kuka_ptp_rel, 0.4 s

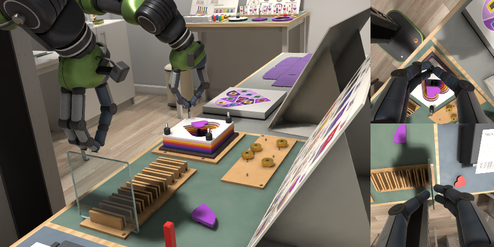R joints 4 -9 105 36 -97 91, 407 -188 167, 0 -7 -100, 0 -100 7, 7, tips 0 -13 145, 12 11 147, -12 11 147. L joints -11 -21 102 -36 -63 -119, 347 229 92, -8 4 -100, 77 64 -4, 3, tips 0 10 145, 12 -10 147, -12 -10 147. Torso joints 827. Base. Camera 850 -637 414, -48 80 -36, 87 49 -8

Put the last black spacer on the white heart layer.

R: PTP_REL {A1 0.00, A2 0.04, A3 -0.06, A4 0.00, A5 0.00, A6 0.00}
R: GRIP(6.8)
L: PTP_REL {A1 0.05, A2 0.24, A3 -1.47, A4 -0.34, A5 1.01, A6 0.75}
L: GRIP(0.0)
